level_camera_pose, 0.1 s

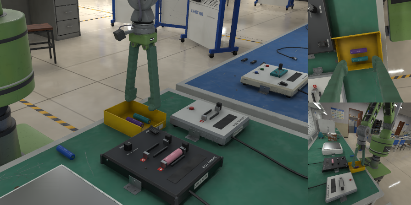R -26 438 924, 0 100 0, -77 0 64, 78. Camera 519, 1 44 90, 100 -3 0
R493610481500600500423500564078

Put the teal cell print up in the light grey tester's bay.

hold
